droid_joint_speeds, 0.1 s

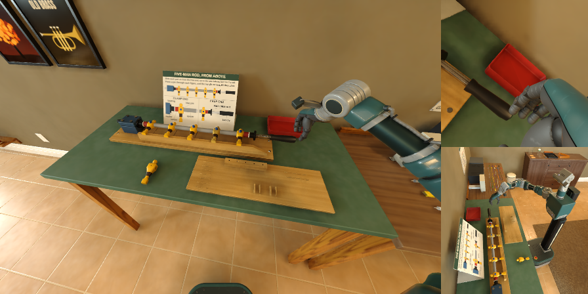R joints 75 66 -62 101 63 -78 40, 593 -322 157, -2 0 -100, 99 -13 -2, 44, tips 16 21 124, 21 78 125, 4 81 125, -12 80 122, -28 82 109. Torso joints 654. Base. Head 0 44. Camera 144 -13 529, 71 1 -70, 0 -100 -1

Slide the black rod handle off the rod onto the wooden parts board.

[0.08, -0.54, -0.19, -0.77, -0.25, 0.17, -0.06, 0.53, -0.007, -0.087, 0.015, 0.000, 0.050, 0.017, 0.000, 0.008, 0.017, 0.000, 0.000, 0.000, 0.000, 0.000, 0.000, -0.013, 0.000, 0.000, 0.00, 0.00, 0.00]
